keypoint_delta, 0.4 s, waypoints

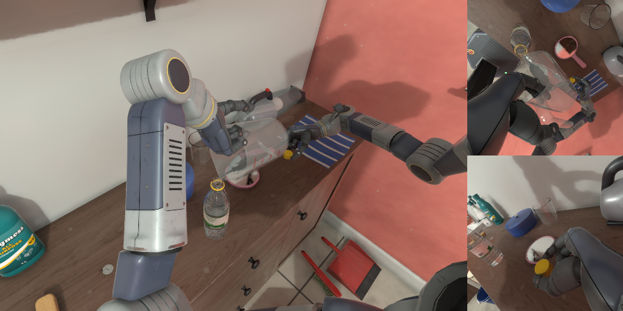R 216 612 637, -46 42 -79, -86 0 50, 14, tips 15 25 124, 15 64 126, 7 45 62, -10 43 56, -22 41 51. L 47 339 442, 76 20 63, 15 -98 12, 42, tips 16 -18 124, 24 -75 125, 7 -75 125, -10 -43 56, -22 -42 50. Camera 696, 5 70 71, 100 -7 0

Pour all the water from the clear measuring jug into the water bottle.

R500500500488500507512500493t502518495i503482494m500500500r500500500l501500500 L498501498498510499504481504t502466489i498518496m498519494r500501500l501501500
